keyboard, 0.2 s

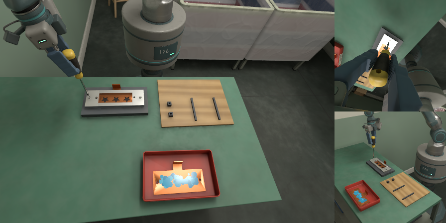R -250 403 400, 20 98 4, -35 3 94, 31. Base. Camera 604, 9 85 52, 99 -11 0

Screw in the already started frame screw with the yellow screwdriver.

> f1 w1 x9
